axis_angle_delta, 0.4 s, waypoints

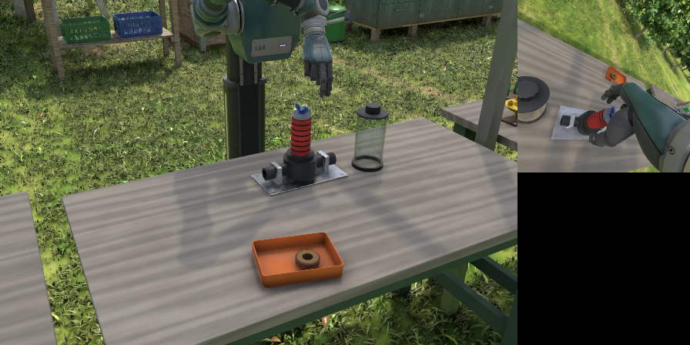R 364 64 263, 0 0 -100, 96 -28 0, 74, tips 15 3 124, 24 92 126, 6 92 125, -10 40 66, -22 39 60. Base. Camera 1605 -614 738, -82 32 -47, 37 93 -1

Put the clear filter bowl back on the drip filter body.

position: 2.1 10.5 -1.9; rotation: 0.02 -0.02 1.00 15.0; gripper: 5.4; thumb: 0.0 1.0 0.0; index: 0.0 -0.9 -0.1; middle: 0.0 -1.0 0.0; ring: 0.0 0.0 0.0; little: 0.0 0.0 0.0
base: 0.0 0.0 0.0
